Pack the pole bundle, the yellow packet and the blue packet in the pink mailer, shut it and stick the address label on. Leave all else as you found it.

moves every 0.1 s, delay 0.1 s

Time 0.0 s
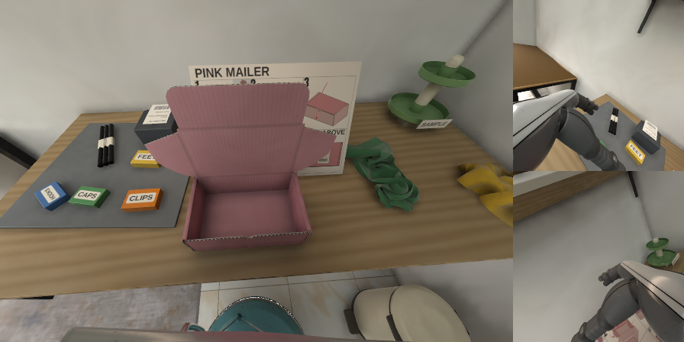C552 R511500330433535566573513567096t515488623i521606624m504606625e592502278 L382539269546553571587486453096t515512623i521394624m504394625e383574187 E502553

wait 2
R499502500499499500500
R497504499497498501500
R496506499495497502500e501500499
R494509498493496502500e500499499
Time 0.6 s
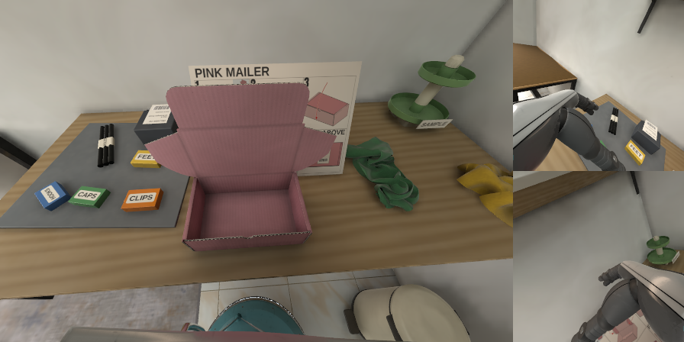C552 R510501330432537563571515568096t515488623i521606624m504606625e592502278 L382539269546553571587486453096t515512623i521394624m504394625e383574187 E502553

R493511497492495503500e502499498
R491512495490494504500e502500499
R489513494488493506500e503501499
R487513492486492507500e503501499
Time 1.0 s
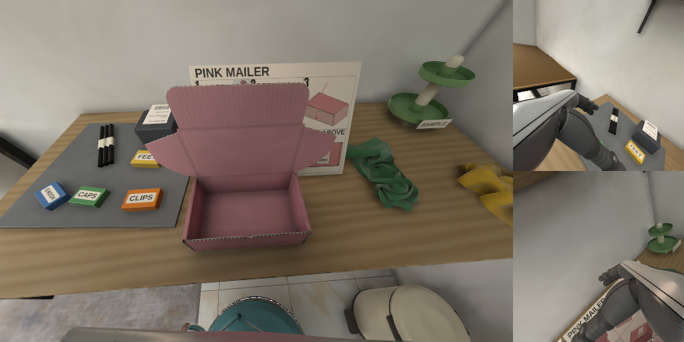C552 R506506328425541552565528571096t515488623i521606624m504606625e593502277 L382539269546553571587486453096t515512623i521394624m504394625e383574187 E502553

R486513490485492508500e502502500
R484512487483491510500e503501499
R483509485482491513500e504501498
R483505483481491515500e504500497
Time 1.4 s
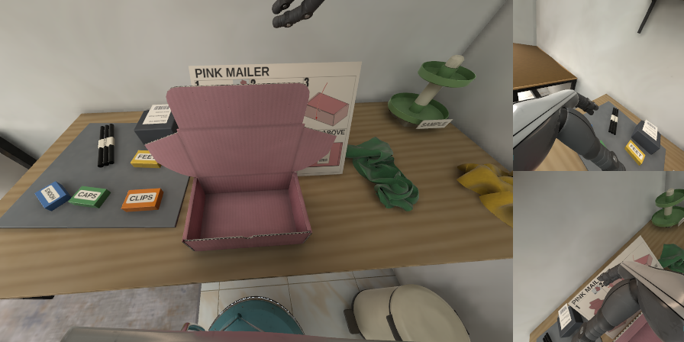C552 R499511322414540532550553568096t515488623i521606624m504606625e594502277 L382539269546553571587486453096t515512623i521394624m504394625e383574187 E502553

R482500482479491517500e504501498
R482494482478492519500e504501498
R482488482477493522500e504501498
R483480484477494524500e505502498
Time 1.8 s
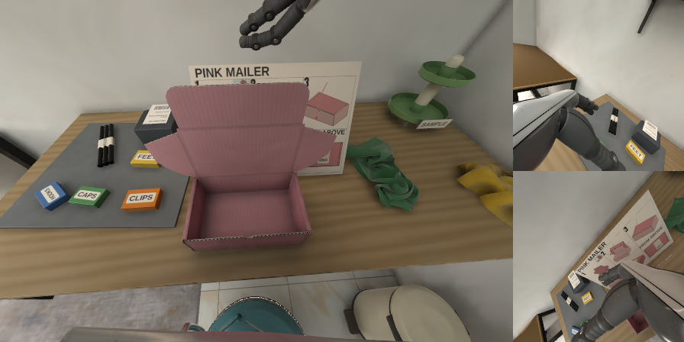C552 R491510314403522511525582551096t515488623i521606624m504606625e596502276 L382538269546553571587486453096t515512623i521394624m504394625e383574187 E502553

R486472487476495527500e505502498
R490465492475497529500e506503498
R495457499475500531500e506503498
R500452506474502532500e506502497
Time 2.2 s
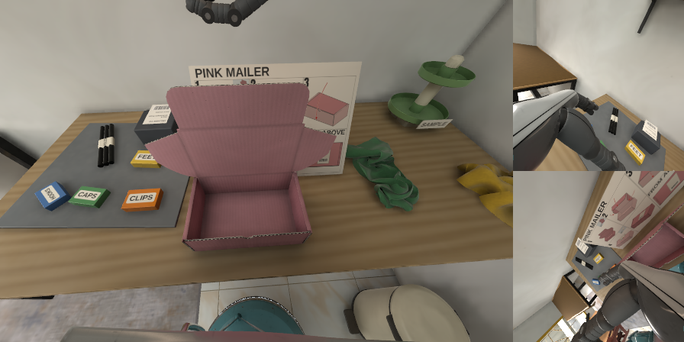C552 R485495309401484505485597517096t515488623i521606624m504606625e598503275 L382539269546553571587486453096t515512623i521394624m504394625e383574187 E502553

R507450515473504533500e506504498
R515449525473507534500e506504498
R523450534472509535500e506504498
R532454541471511535500e506501496
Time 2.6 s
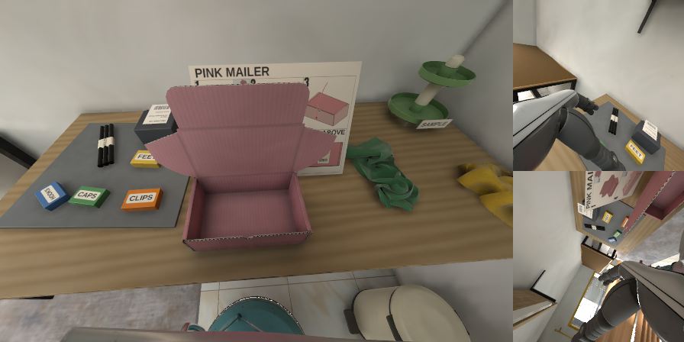C552 R490472318421445528440578484096t515488623i521606624m504606625e600504274 L382539269546553571587486453096t515512623i521394624m504394625e383574187 E502553

R540463548470514534500e507504497
R548472553469515532500e506504498
R553483556468516531500e506503497
R557495556467517530500e506502496
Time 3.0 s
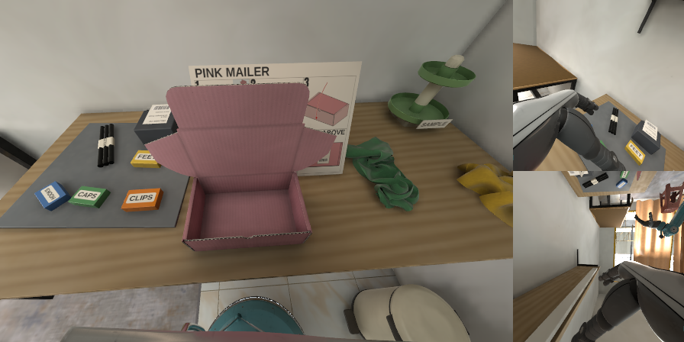C552 R510457341462438569408529475096t515488623i521606624m504606625e602505273 L382539269546553571587486453096t515512623i521394624m504394625e383574187 E502553

R559508553466517529500e506503497
R560520549464517528500e505503498
R561529543463517527500e506504497
R559537536463515527500e506503496
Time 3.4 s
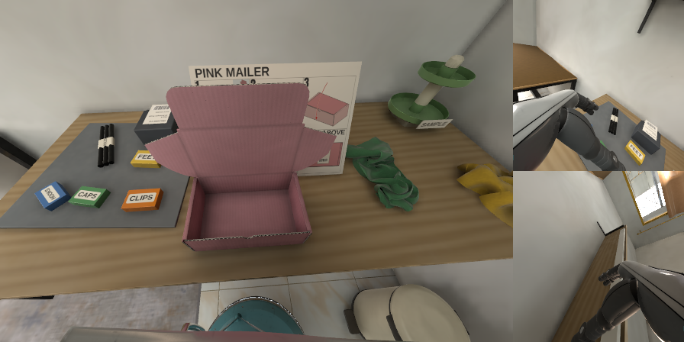C552 R537463365503476597402479498096t515488623i521606624m504606625e605506271 L382539269546553571587486453096t515512623i521394624m504394625e383574187 E502553

R557542527462514529500e506503496
R554544517462513531500e507503495
R550544508463512532500e507503495
R545542500464511533500e507502494
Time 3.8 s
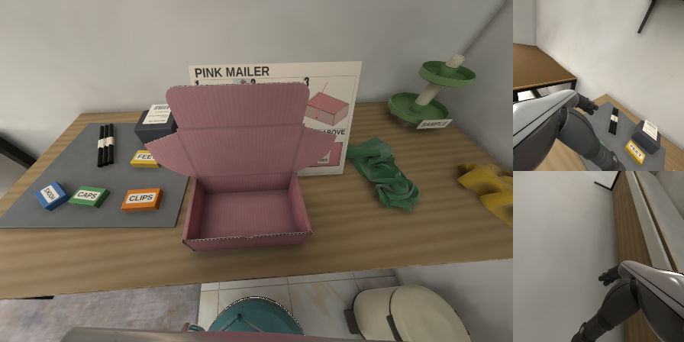C552 R562483375520537591422450538096t515488623i521606624m504606625e608507270 L382538269546553571587486453096t515512623i521394624m504394625e383574187 E502553

R539539493465510535500e507502494
R532532487467509536500e506503496
R527526482469508535500e506503496
R521520479471507534500e506503495
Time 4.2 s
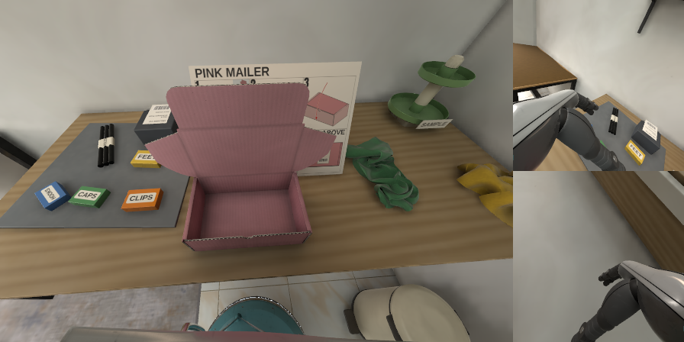C552 R577501370499582557458448574096t515488623i521606624m504606625e611509267 L382539269546553571587486453096t515512623i521394624m504394625e383574187 E502553

R517513477474506533500e507502493
R514507477476504531500e505503495
R511502477478503529500e504502496
R509499478481502527500e505502497
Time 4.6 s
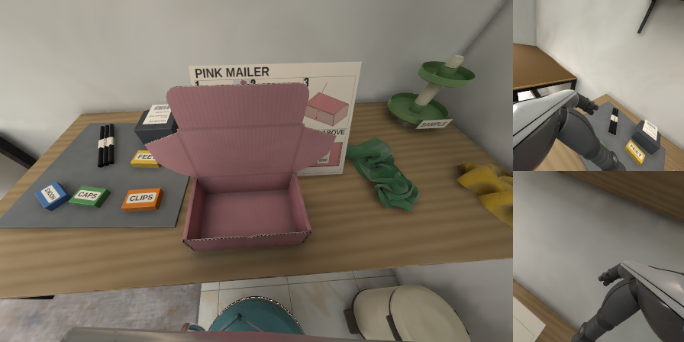C552 R583506359459588525486467594096t515488623i521606624m504606625e614510265 L382539269546553571587486453096t515512623i521394624m504394625e383574187 E502553

R508495479484501524500e505502497
R508494480486500521500e505503497
R506494483487499518500e502501497
R505493485490499515500
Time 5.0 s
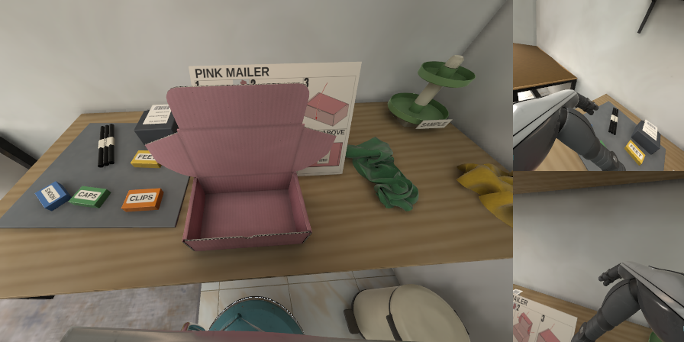C552 R585504349431573505495488599096t515488623i521606624m504606625e616512263 L382539269546553571587486453096t515512623i521394624m504394625e383574187 E502553

R505493487492499512500
R505493489494499510500
R503496493495499507500
R501498496497499504500
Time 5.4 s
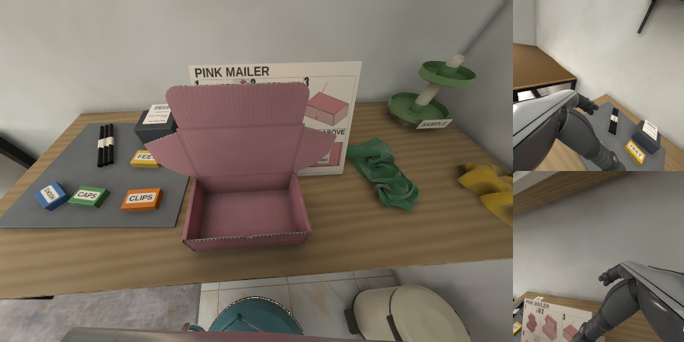C552 R587500344420560497495498600096t515488623i521606624m504606625e617512262 L382538269546553571587486453096t515512623i521394624m504394625e383574187 E502553

R500499498499499502500
hold
hold
hold
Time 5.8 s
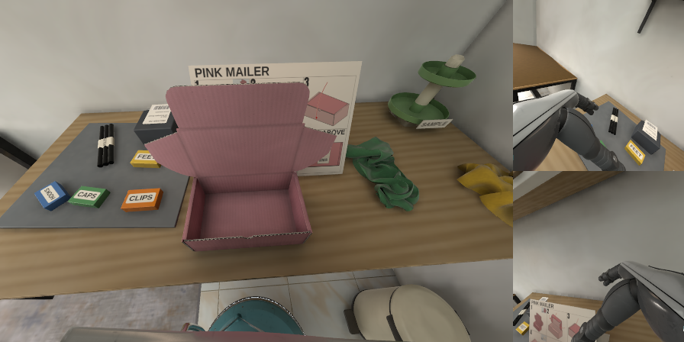C552 R587499343418557495494500600096t515488623i521606624m504606625e617512262 L382538269546553571587486453096t515512623i521394624m504394625e383574187 E502553

L497506506499506503500t500497501i500503501m500503500
L495513513499511507500t500492501i500508501m500509500
L493517518499515509500t500488501i500511501m500512500
L493518518499516510500t500488500i500512500m500512500
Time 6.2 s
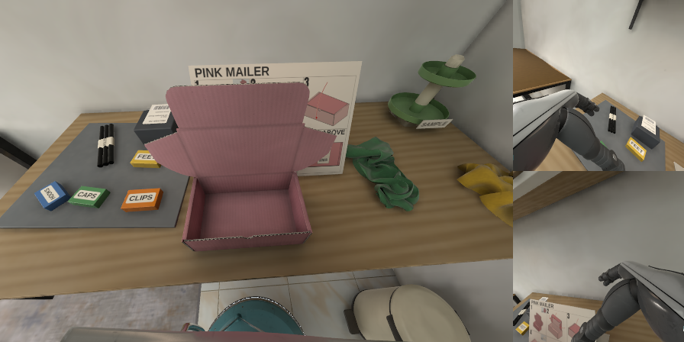C552 R587499343418557495494500600096t515488623i521606624m504606625e617512262 L381542272550557565582491444090t515506624i521401626m504400625e383575188 E502553

L493518519498516510500t500489500i500511500m500512500
L493518519498516510500t500496500i500502500m500502500
L493519519499516510500t500483500i500510500m500507500
L493519519499516510500t500497500i500503500m500503500
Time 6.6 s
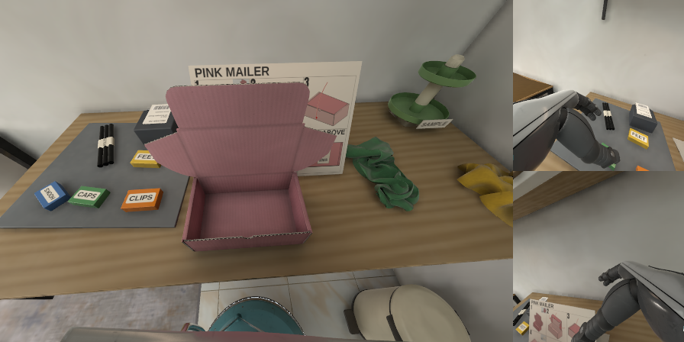C552 R587499343418557495494500600096t515488623i521606624m504606625e617512262 L378550280556566550566501425068t515495625i521411626m504411625e381575192 E502553

L493519519498516510500t500487499i500508499m500506499
L494518519498516510500t500505500i500498500m500501500
L494518519499516510500
L494518519499516510500i500497500
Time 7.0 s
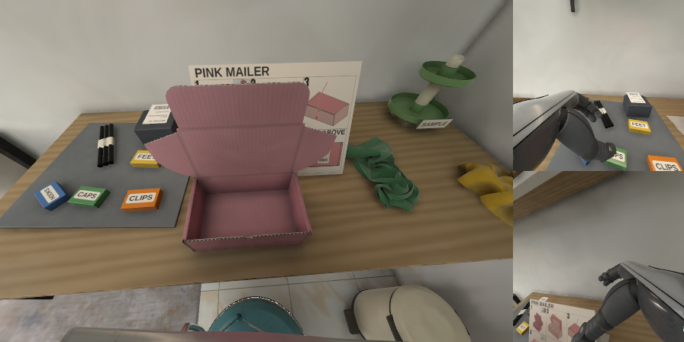C552 R587499343418557495494500600096t515488623i521606624m504606625e617512262 L375559288556576534545507411056t515487625i521417625m504416625e377573197 E502553

L494519519498516510500
L494519519498517510500
L494519519499517510500
L494518519499516510500
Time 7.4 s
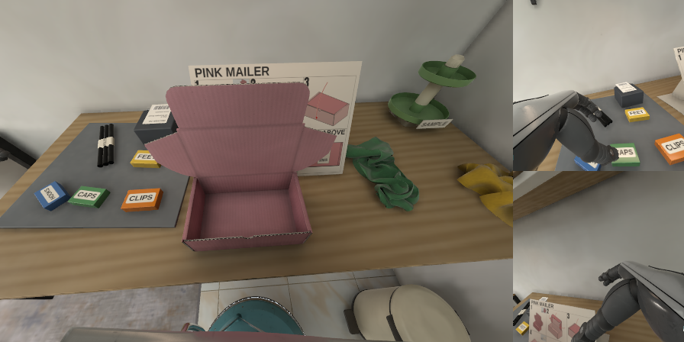C552 R587499343418557495494500600096t515488623i521606624m504606625e617512262 L372568295551584518520509402061t515492625i521415625m504415625e372569204 E502553

L495518518499516510500
L495519518499516510500
L495519519498516510500
L495519519498516510500
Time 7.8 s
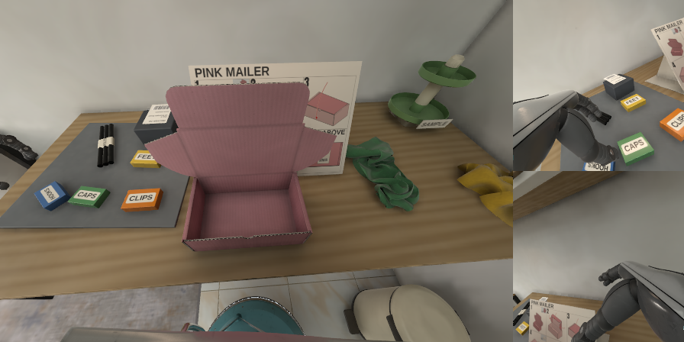C552 R587499343418557495494500600096t515488623i521606624m504606625e617512262 L369576303541591505494508400061t515492625i521415625m504415625e368562213 E502553

L495519519499516510500
L495518518499516510500
L496517517499515509500
L496515514499513508500
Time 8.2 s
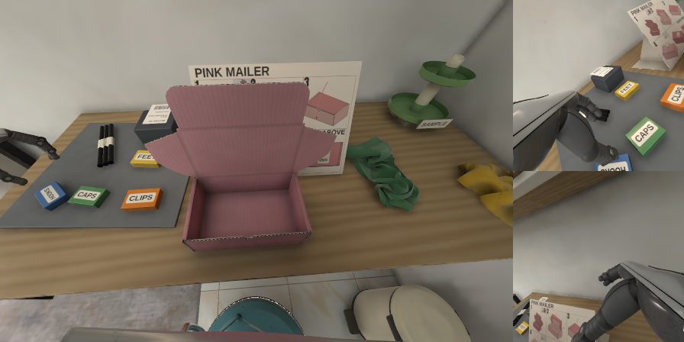C552 R587499343418557495494500600096t515488623i521606624m504606625e617512262 L367584311527596494469503405061t515492625i521415625m504415625e365552223 E502553

L497509508500508505500
L499503503
hold
hold
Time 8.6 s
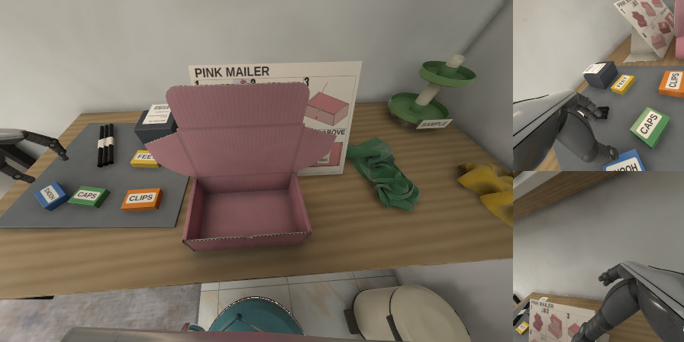C552 R587499343418557495494500600096t515488623i521606624m504606625e617512262 L366588313521597491460500408061t515492625i521415625m504415625e364545229 E502553

R500499500 L500499500
R500494499e499500503 L500495500e500495499
R500486498e497498506 L500487499e500487499
R500479497501500500500e493492508 L500479499e500477498
R500474498e488486510 L500474499e500475498
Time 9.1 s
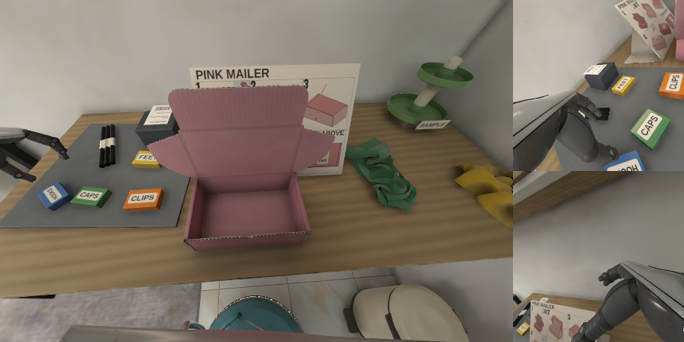C553 R587499343418557495494500600096t515488623i521606624m504606625e616514264 L366587315521597491460500408061t515492625i521415625m504415625e364546230 E502553

R500478500e488485509 L501479500500500500500e500478499
R499483500e490485505 L500482501e500476499
R500485500e491485503 L500484499e500472499
R500483500e490482503 L500483499e501465499
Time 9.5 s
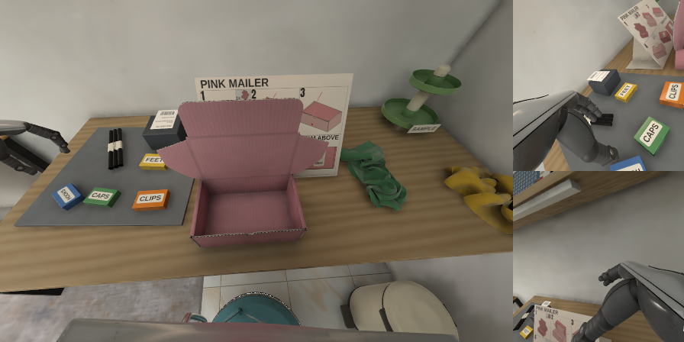C552 R587496347418557495494499600096t515488623i521606624m504606625e612515271 L366585318521597492460501408061t515492625i521415625m504415625e364542233 E502553

R500480501e487477503 L500480500e502457501
R500479501e486473503 L499478500e502456502
R500481502e484472503 L499480500e503462503
R500485503499500500500e485475503 L500484501e503471503
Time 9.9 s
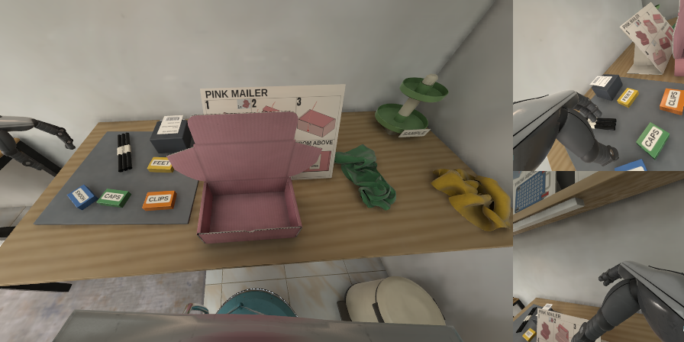C552 R587498351418557496494499600096t515488623i521606624m504606625e607515277 L366586323521597492460501408061t515492625i521415625m504415625e365535238 E502553

R499491503e490483502 L500491502499500500500e502477504
R500498502e495493502
R501501501
L500501501
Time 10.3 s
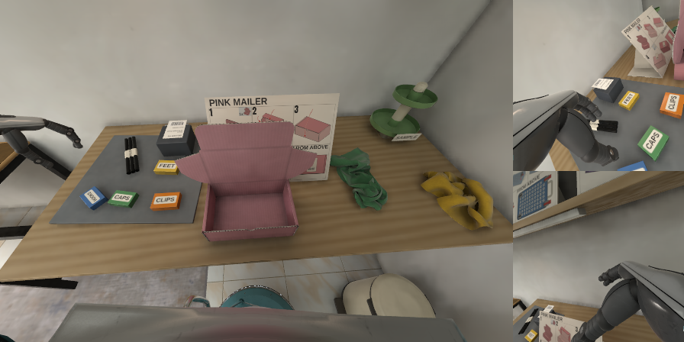C552 R587501356418557495494500600096t515488623i521606624m504606625e602515282 L366589326521597491460500408061t515492625i521415625m504415625e366532244 E502553

hold
hold
B499501499
B497506494
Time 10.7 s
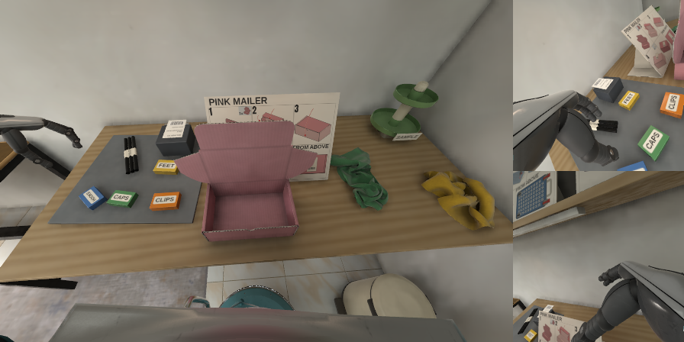C552 R587500355418557495494500600096t515488623i521606624m504606625e602515282 L366589326521597491460500408061t515492625i521415625m504415625e366532243 E502553

B493514486
B488522478
B484530471
B480537465
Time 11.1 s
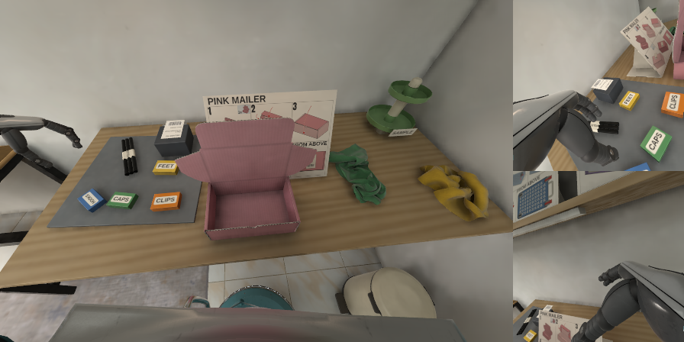C553 R587501355418557495494500600096t515488623i521606624m504606625e602515281 L366589326521597491460500408061t515492625i521415625m504415625e366532243 E502553

B477543458
B475548453
B474553449
B472557445
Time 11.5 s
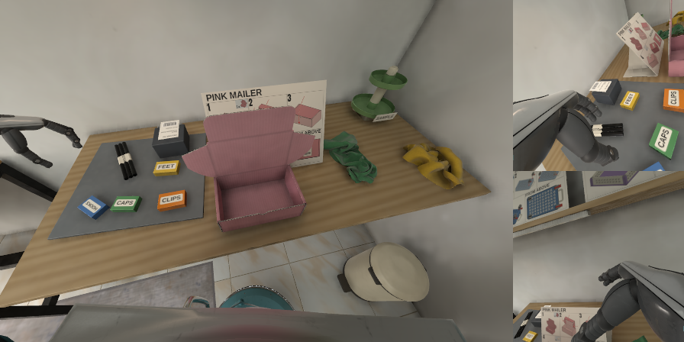C552 R587500355418557495494500600096t515488623i521606624m504606625e602515281 L366589326521597491460500408061t515492625i521415625m504415625e366532243 E502553

B471559442
B470560441
B470560442
B471559443
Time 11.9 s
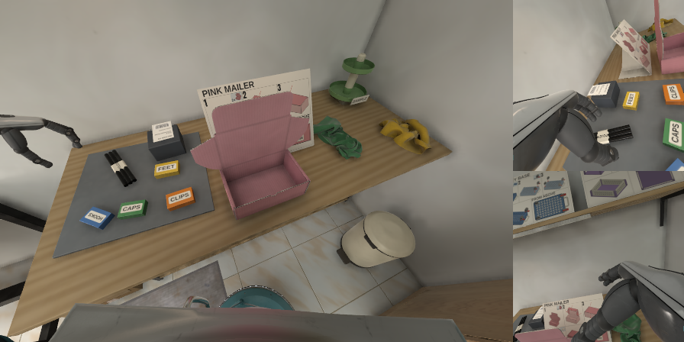C552 R587500355418557495494500600096t515488623i521606624m504606625e602515281 L366589326521597491460500408061t515492625i521415625m504415625e366532243 E502553

B472557445
B473554448
B475549452
B477544457
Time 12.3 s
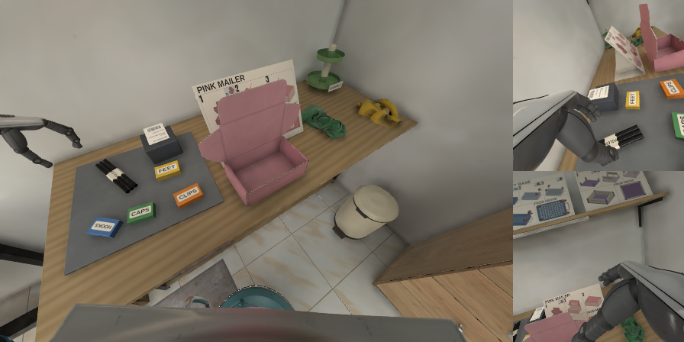C552 R587500355418557495494500600096t515488623i521606624m504606625e602515281 L366589326521597491460500408061t515492625i521415625m504415625e366532243 E502553

B480538462
B484531469
B488523477
B492515485
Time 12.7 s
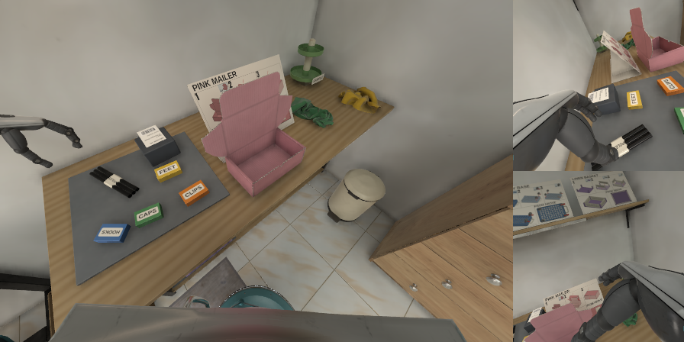C552 R587500355418557495494500600096t515488623i521606624m504606625e603515282 L366589326521597491460500408061t515492625i521415625m504415625e366532243 E502553

B496508492
hold
hold
hold
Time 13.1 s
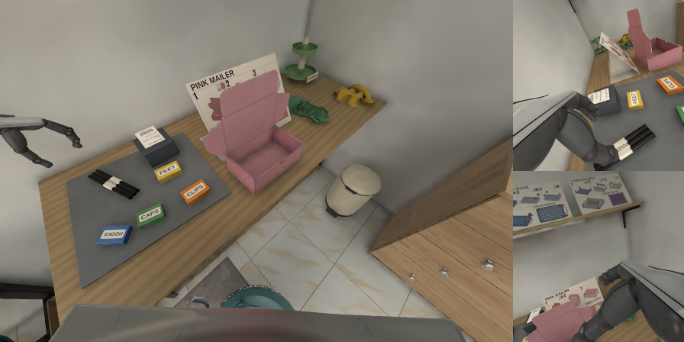C552 R587500355418557495494500600096t515488623i521606624m504606625e602515281 L366589326521597491460500408061t515492625i521415625m504415625e366532243 E502553

hold
hold
hold
hold
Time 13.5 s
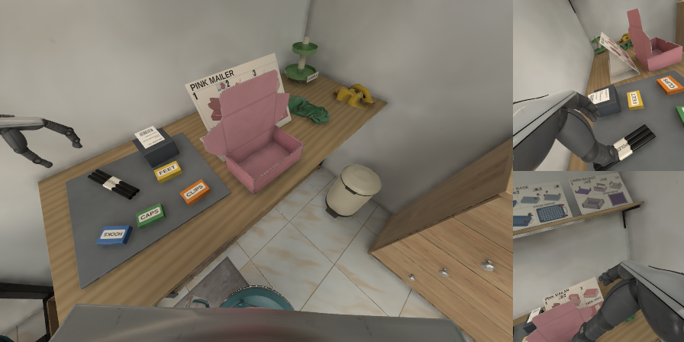C552 R587500355418557495494500600096t515488623i521606624m504606625e602515281 L366589326521597491460500408061t515492625i521415625m504415625e366532243 E502553

L499500500
L496500498500499500500
L491501496501498501500
L485503493501497501500
L481505490501496501500
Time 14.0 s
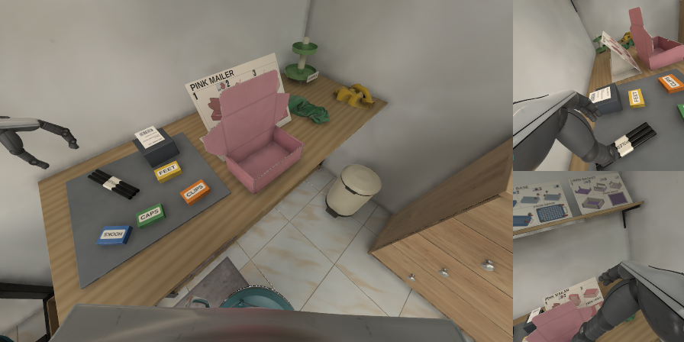C552 R587500355418557495494500600096t515488623i521606624m504606625e602515281 L363589325520598492462500407061t515492625i521415625m504415625e365534242 E502553

L478507488501496502500
L477511487501496501500
L479515487501496500500
Re500500500 L482520489500496500500e499522492
